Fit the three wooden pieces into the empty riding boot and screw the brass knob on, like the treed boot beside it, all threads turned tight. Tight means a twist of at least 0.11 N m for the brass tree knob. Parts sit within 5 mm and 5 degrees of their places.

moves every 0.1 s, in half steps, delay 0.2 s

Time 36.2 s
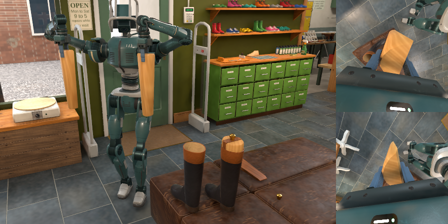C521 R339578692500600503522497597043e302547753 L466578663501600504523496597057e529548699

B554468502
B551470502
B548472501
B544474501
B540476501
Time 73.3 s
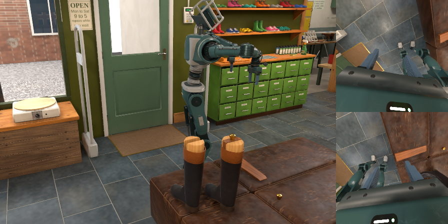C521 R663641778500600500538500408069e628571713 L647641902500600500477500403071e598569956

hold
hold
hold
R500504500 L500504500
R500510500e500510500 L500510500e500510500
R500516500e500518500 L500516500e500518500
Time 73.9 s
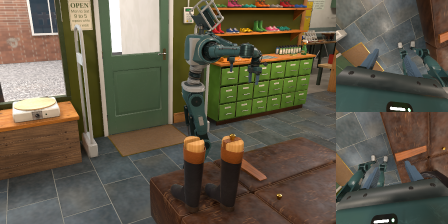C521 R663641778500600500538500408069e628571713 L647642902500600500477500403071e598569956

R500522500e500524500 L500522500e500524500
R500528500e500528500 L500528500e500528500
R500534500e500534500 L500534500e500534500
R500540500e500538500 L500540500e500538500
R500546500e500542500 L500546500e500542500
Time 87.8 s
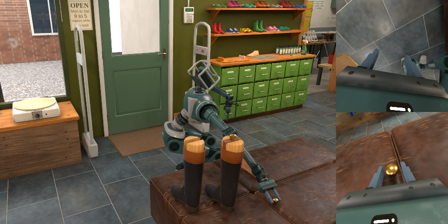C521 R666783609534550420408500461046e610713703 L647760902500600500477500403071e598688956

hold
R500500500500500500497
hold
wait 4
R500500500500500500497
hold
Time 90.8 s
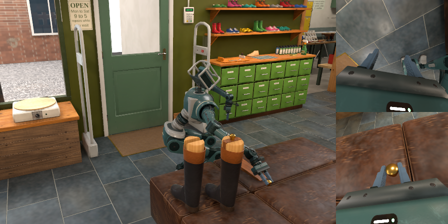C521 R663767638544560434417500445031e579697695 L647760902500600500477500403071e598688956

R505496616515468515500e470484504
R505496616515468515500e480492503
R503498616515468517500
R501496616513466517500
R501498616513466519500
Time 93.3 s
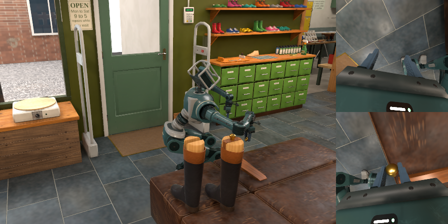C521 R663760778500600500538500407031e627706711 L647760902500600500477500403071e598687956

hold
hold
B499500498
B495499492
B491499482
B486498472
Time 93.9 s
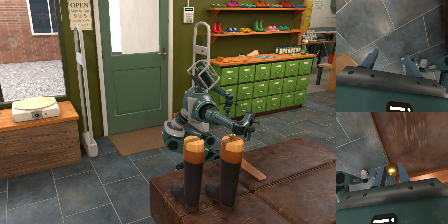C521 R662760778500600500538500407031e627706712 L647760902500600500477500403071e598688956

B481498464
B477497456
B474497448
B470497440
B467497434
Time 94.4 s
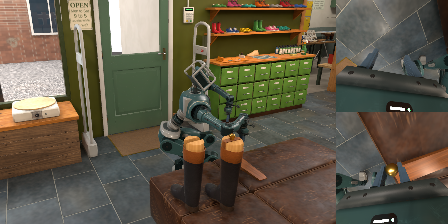C521 R645760763500600500525500403031e605706703 L647760888500600500465500407071e604688949

B464497430
B462497426
B460497423
B460497420
B459497419
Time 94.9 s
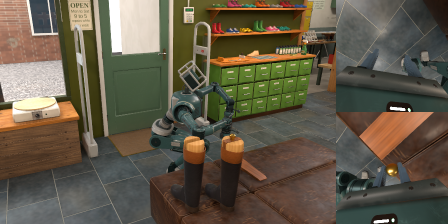C521 R606760740501600500499500400031e554706693 L640760860500600500441500419071e615687931

B459497420
B460497421
B462498423
B463498427
B465497432
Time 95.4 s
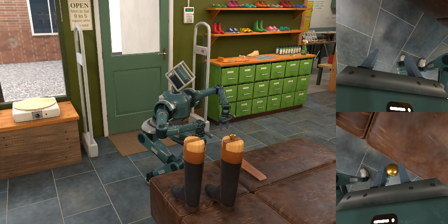C521 R556760727501600500469500405031e491706698 L624760831500600500420500440071e621687907

B468497437
B472497444
B476497451
B480497459
B483498467
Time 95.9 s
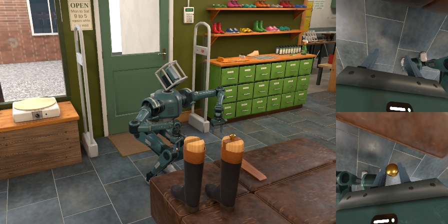C521 R514760728501600500447500415031e443706717 L606760813500600500408500461071e621687886

B488499477
B493499486
hold
hold
hold
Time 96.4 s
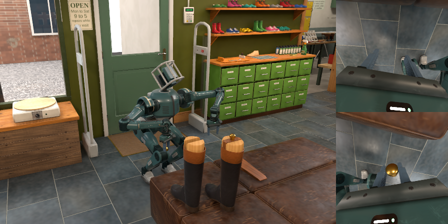C521 R498760731501600500439500421031e423706729 L597760807500600500404500470071e619687877

hold
L500500498500500500510
L507502488496498498500
L513504475490498497514
L525506451482496495500
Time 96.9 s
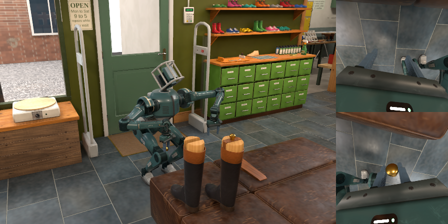C521 R498760731500600500439500420031e423706729 L598760807500600500405500470080e619687877

L536508430474494491511
L545512410467492488500
L552512399461492486510e502508470
L554510395461492484500
L556508395461490484500
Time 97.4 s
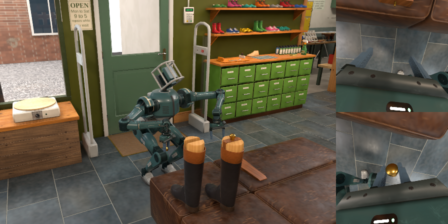C521 R498760731500600500439500420031e423706729 L607762789508597478406500465105e619690873

L556510395459490484500
L554510399461492482500e498526460
L547506409465492484500e496524458
L542504422469494486500
L531502444477496489500
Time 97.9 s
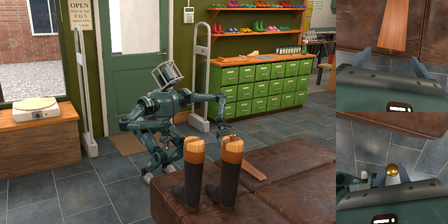C521 R498760731500600500439500420031e423706729 L621765761525581448409500458110e619695861

L518502465486496493500
L509498482492498496500
hold
L502500500
hold
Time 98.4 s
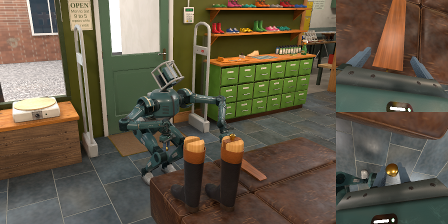C521 R498760731500600500439500420031e423706729 L627765750532571437411500455110e618700855

hold
L502506496
L505512490
L507520480
L512526473
L516534467
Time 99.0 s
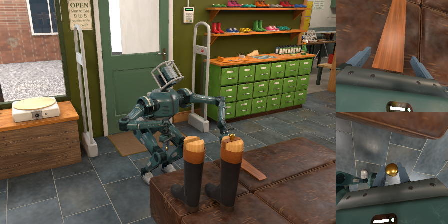C521 R498760731500600500439500420031e423706729 L628767749532571437411500454110e618701854

L518540463
L518538463e483516453
L516536467
L514528473
L511524483
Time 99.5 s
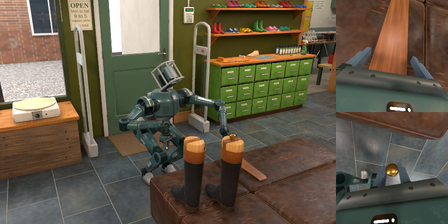C521 R498760731500600500439500420031e423706729 L633777740532571437411500455110e614706843

L507512488
L504506494
hold
L500502500
hold
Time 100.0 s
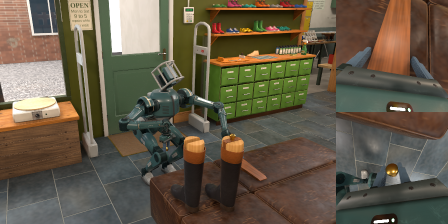C521 R498760731500600500439500420031e423706729 L635781736532571437411500454110e611710837

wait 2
L500500500500500500497
hold
L500500500500500500497
L500500500500500500497
hold
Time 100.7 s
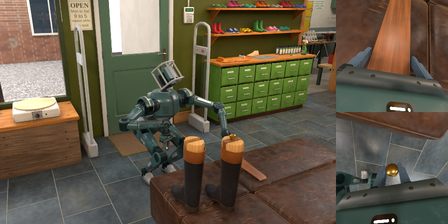C521 R498760731500600500439500420031e423706729 L635782736532571437411500454107e611710837

L500500500500500500497
hold
L500500500500500502497
hold
hold
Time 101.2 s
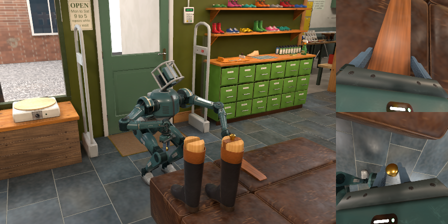C521 R498760731500600500439500420031e423706729 L635782736532571437411500454102e611710837

L498500502
L496498508
L489500521
L482500533
L478500543
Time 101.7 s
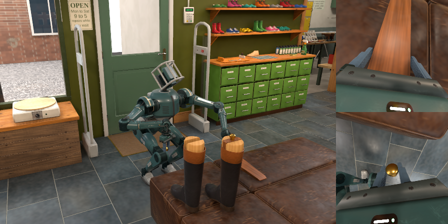C521 R498760731500600500439500420031e423706729 L634782737532571437411500454102e612710838

L473500553
L473500555
L475500549e512498541
L480500537e508494531
L487500525
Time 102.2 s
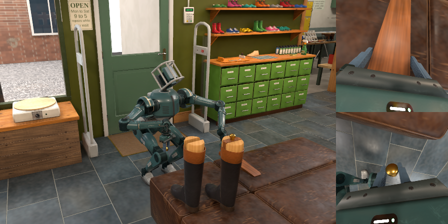C521 R498760731500600500439500420031e423706729 L628782749532571437411500454102e616710850

L493500514500502500508
hold
L498500502
hold
L498496504
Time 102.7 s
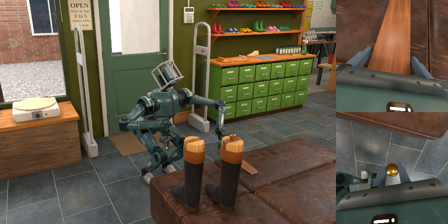C521 R498760731500600500439500420031e423706729 L625782754532571437411500455110e617710856

L495490510
L491478522
L482466535500500498500
L475462551500502494496
L470464562503504490500
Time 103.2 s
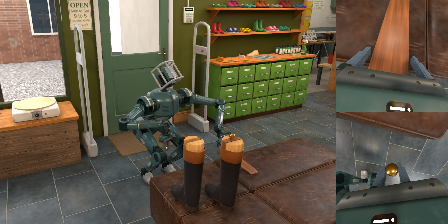C521 R498760731500600500439500420031e423706729 L623778758532571437411500455110e618708858

L466476572503508482497e503490558
L464488576501510474500e501496560
L468500572502512468497
L475508559504516460500
L484512539505520452497
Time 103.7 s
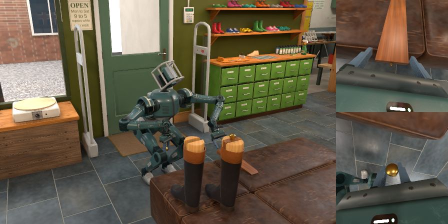C521 R498760731500600500439500420031e423706729 L615771776539565435409516461100e619706874

L493514520505522446500
L500516506505524440497
L502518498504526436500e497526476
L502518494504528434497e498524472
L502516494506528434500e495526476
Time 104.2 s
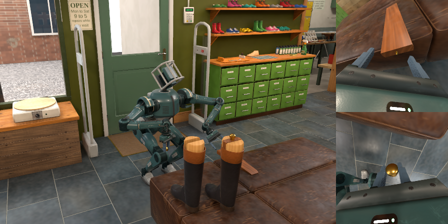C521 R498760731500600500439500420031e423706729 L612775784554545429423560480094e618712878

L500518494506526436497e493534488
L498518494504526436500e488542497
L498516494503524440497e488538497
L496514496503522446500e490530501
L496512498504518458497e492522504
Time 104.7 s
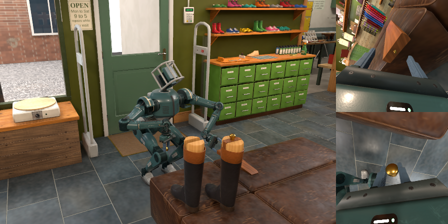C521 R498760731500600500439500420031e423706729 L612780782553515416470595498085e616720873

L498508498504512472500e496512502
L500504498501506484497
hold
L500500500500500500497
hold
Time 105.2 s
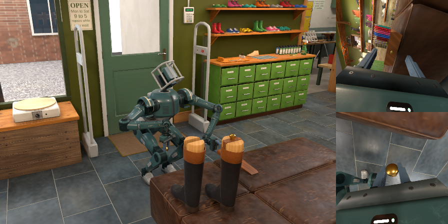C521 R498760731500600500439500420031e423706729 L612782781545502411499600502079e615725873

L500500500500500500497
hold
L500500500500500500497
hold
L500500500500500500497
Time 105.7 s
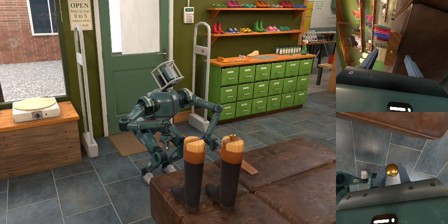C521 R498760731500600500439500420031e423706729 L612782781545502411499600502070e614725873

hold
L500500500500500500497
hold
L500500500500500500497
hold
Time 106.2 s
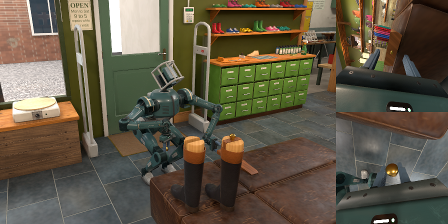C521 R498760731500600500439500420031e423706729 L612782781545502411499600502064e614725873

L500500498500500500497
L502500494
L507500486500500500497
L511500475
L516500467500500500497
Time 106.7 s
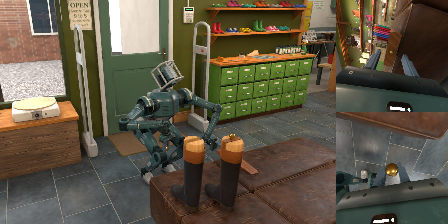C521 R498760731500600500439500420031e423706729 L612782780545502411499600502055e614726872

L518500465
L516500467500500500497
L513500477
L507500484
hold
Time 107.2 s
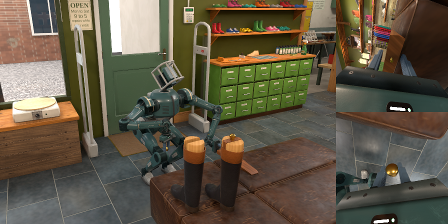C521 R498760731500600500439500420031e423706729 L616782772545502411499600502049e614726868

hold
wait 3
L500500500500500500460
L500500500500500500460
L500500500500500500460
L500500500500500500461
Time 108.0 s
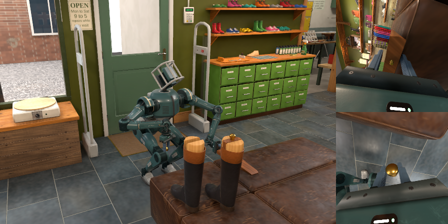C521 R498760731500600500439500420031e423706729 L617782771545502411499600502048e614727866

hold
hold
L500498500
L502488500504500502500
L502470500510500505500e511468513
L502448500516500509500e519446523
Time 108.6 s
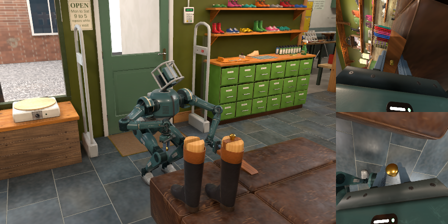C521 R498760731500600500439500420031e423706729 L617782771545502411499600502032e614727866

L500430502519498511500e518438533
L500412502523500511500e516428543
L500402502525500511500e512420541
L500400502525500513500e506420534
Re500502500 L500400502525500513500e502418528
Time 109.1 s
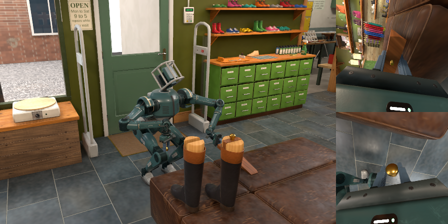C521 R498760731500600500439500420031e423706729 L617767771544521413490598519032e618712874

L500402502527500514500
L500404504527500514500
L500408504527500514500
L500410504527498514500
L500412506529498514500e486440493
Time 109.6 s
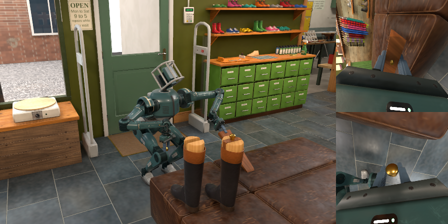C521 R498760731500600500439500420031e423706729 L617741772538551423477586545031e618688881

L498416506529500514500
L496422508529500516500
L493426512529500516500
L491432516529500516500
L489436519529500516500
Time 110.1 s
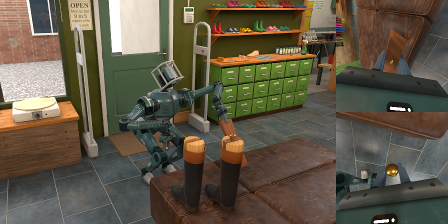C521 R498760731500600500439500420031e423706729 L616718773529576442466565568032e615671878

L485440525529500516500
L482442531529500514500
L480444539529500514500e481464481
L477442545529500514500e481464485
L475444553529498514500e480466491
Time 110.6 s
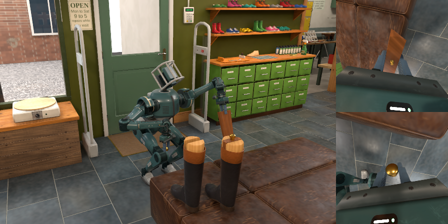C521 R498760731500600500439500420031e423706729 L613702780515594469458534584032e611661871

L473452557527496514500e480470499
L475472561521492511500e487482515
L476494561516486507500e498496530
L481518557508480504500e506510542
L485532547504478502500e507516544
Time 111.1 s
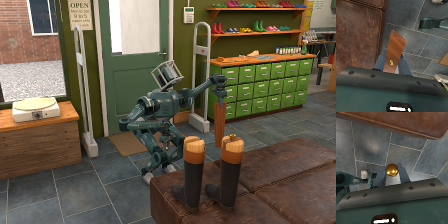C521 R498760731500600500439500420031e423706729 L605690794501600496453504588032e606653869

L492530534500482500500
L495518522500488500500
L495508510500494500500
hold
L500496500
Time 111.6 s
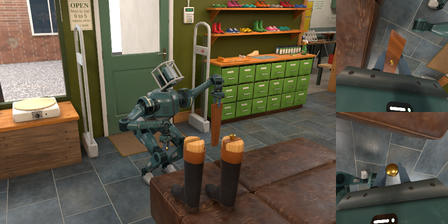C521 R498760731500600500439500420031e423706729 L602697806500600500440500580032e608657879

hold
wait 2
R500498500 L500494500
R500494500e500492500 L500490500e498492500
R500486500e500484500 L498484500e498484500
R500478500e500480500 L498478500e500478500
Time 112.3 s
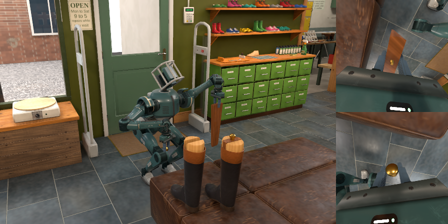C521 R498760731500600500439500420031e423706729 L602697806500600500439500579032e608657879

R500474500e500474500 L500472500e500472498
R500468500e500468500 L500464500e500466500
R500462500e500462500 L500458500e500462500
R500456500e500458500 L500454500e498458500
R500450500e500456500 L500448500e498456498
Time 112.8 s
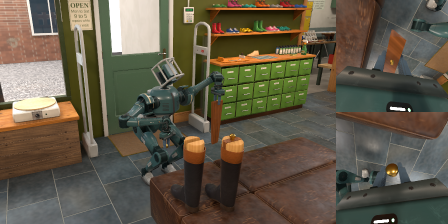C521 R498753731500600500439500421031e423700729 L602690806500600500439500579032e608651879

R498448500e500456500 L498444500e498454498
R500452500e500456500 L498450500e498454500
R500456502e500458500 L500454500e498456500
R500458502e500458500 L500456502e500458500
R500458500e500458500 L500454502e500458500
